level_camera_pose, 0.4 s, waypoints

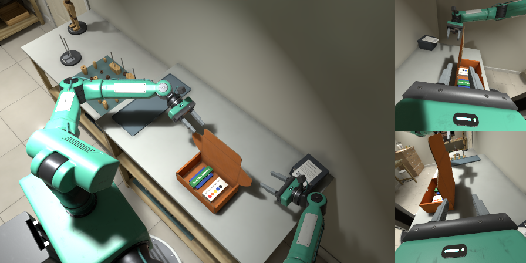R 291 1212 571, -69 35 64, 68 1 73, 60. L 6 1130 772, 67 34 -66, -70 1 -71, 40. Base. Camera 1380, 0 83 55, 100 0 0
R573803393431535564568501573060 L502783443567534434430501429040 B500500500

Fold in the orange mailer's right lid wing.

R564803401432535564569502572060 L515783430567534434430500429040
